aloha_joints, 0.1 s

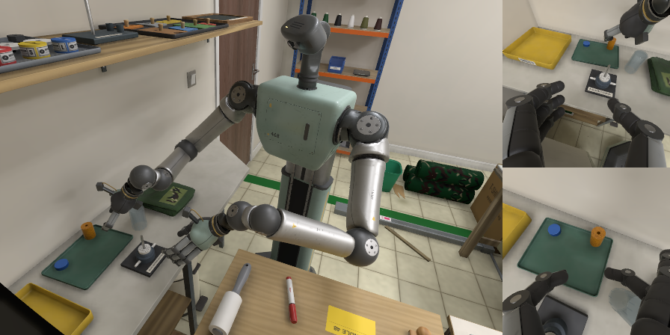R joints 26 37 -32 102 36 -100 126, 615 -415 127, 37 -51 -78, -74 -66 8, 50, tips 0 -34 131, 23 102 129, 0 33 132, -23 103 129. L joints 47 21 -48 102 -59 -29 158, 581 -99 188, 37 -70 -61, -89 -47 1, 66, tips 0 42 145, 23 -41 146, 0 -41 146, -23 -41 146. Torso joints 774. Base. Camera 937 374 827, -70 -46 -54, -58 82 6
[0.825, 0.375, -0.836, 1.776, -1.032, -0.501, 2.757, 0.52, 0.000, 0.042, 0.145, 0.023, -0.041, 0.146, 0.000, -0.041, 0.146, -0.023, -0.041, 0.146, 0.449, 0.654, -0.557, 1.779, 0.636, -1.750, 2.193, 0.39, 0.000, -0.034, 0.131, 0.023, 0.102, 0.129, 0.000, 0.033, 0.132, -0.023, 0.103, 0.129, 0.774, 0.000, 0.000, 0.000]

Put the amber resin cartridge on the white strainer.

[0.825, 0.375, -0.836, 1.776, -1.032, -0.500, 2.757, 0.52, 0.000, 0.043, 0.145, 0.023, -0.041, 0.147, 0.000, -0.041, 0.147, -0.023, -0.041, 0.147, 0.478, 0.658, -0.571, 1.637, 0.663, -1.663, 2.254, 0.40, 0.000, -0.035, 0.130, 0.023, 0.102, 0.129, 0.000, 0.033, 0.132, -0.023, 0.103, 0.129, 0.774, 0.000, 0.000, 0.000]
